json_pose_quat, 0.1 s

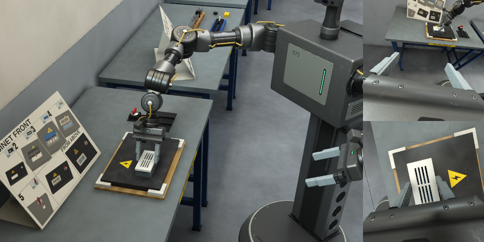R 718 -169 75, 31 30 -90, 70 -72 0, 57. L 500 387 318, 50 -70 -51, -82 -57 -2, 110. Base. Camera 1262 941 1050, -44 -71 -55, -85 53 -1
{"right": {"position": [0.718, -0.169, 0.075], "rotation": [0.084, -0.903, -0.367, -0.208], "gripper": 0.057}, "left": {"position": [0.500, 0.387, 0.318], "rotation": [0.221, 0.767, -0.406, 0.444], "gripper": 0.110}, "base": [0.000, 0.000, 0.000]}

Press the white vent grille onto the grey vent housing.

{"right": {"position": [0.718, -0.169, 0.072], "gripper": 0.044}, "left": {"position": [0.500, 0.386, 0.318]}}
